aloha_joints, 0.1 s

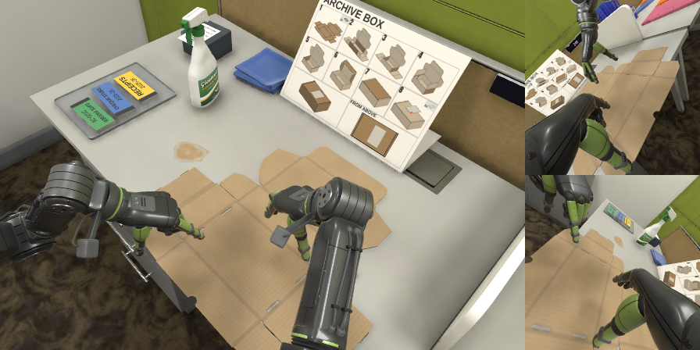R joints 74 16 -51 58 84 -83 -46, 595 -54 100, -1 -1 -100, 18 98 -1, 96, tips 15 -12 123, 21 106 124, 4 106 125, -13 107 122, -28 104 102. L joints 34 21 -28 133 34 -104 22, 419 87 91, 9 -5 -99, -87 49 -10, 72, tips 15 12 123, 15 -105 124, 6 -43 78, -10 -40 71, -22 -38 63. Torso joints 280. Base. Camera 254 -336 781, 45 47 -76, 73 -69 1
[0.601, 0.368, -0.480, 2.315, 0.591, -1.816, 0.386, 0.75, 0.015, 0.012, 0.123, 0.015, -0.105, 0.124, 0.006, -0.043, 0.078, -0.010, -0.040, 0.071, -0.022, -0.038, 0.063, 1.293, 0.273, -0.898, 1.006, 1.467, -1.455, -0.797, 1.00, 0.015, -0.012, 0.123, 0.021, 0.106, 0.124, 0.004, 0.106, 0.125, -0.013, 0.107, 0.122, -0.028, 0.104, 0.102, 0.280, 0.000, 0.000, 0.000]

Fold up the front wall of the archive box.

[0.594, 0.370, -0.480, 2.318, 0.587, -1.810, 0.386, 0.72, 0.015, 0.010, 0.124, 0.015, -0.101, 0.125, 0.006, -0.044, 0.074, -0.010, -0.040, 0.068, -0.021, -0.039, 0.061, 1.290, 0.273, -0.899, 1.005, 1.467, -1.453, -0.799, 1.00, 0.015, -0.012, 0.123, 0.021, 0.106, 0.124, 0.004, 0.106, 0.125, -0.013, 0.107, 0.122, -0.028, 0.104, 0.102, 0.280, 0.000, 0.000, 0.000]
